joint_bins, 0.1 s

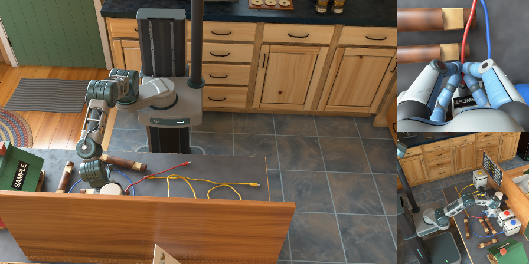R joints 60 -53 52 71 -19 62 -33, 606 -140 57, -8 17 -98, 74 67 6, 7, tips 0 -11 158, 9 0 157, 0 16 155, -15 0 155. Torso joints 591. Base. Camera 1458 170 1401, -68 0 -73, -1 100 1

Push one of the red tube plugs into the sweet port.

128 128 128 128 128 128 128 0 128 128 128 128 128 128 128 128 128 128 128 128 128 128 128 128
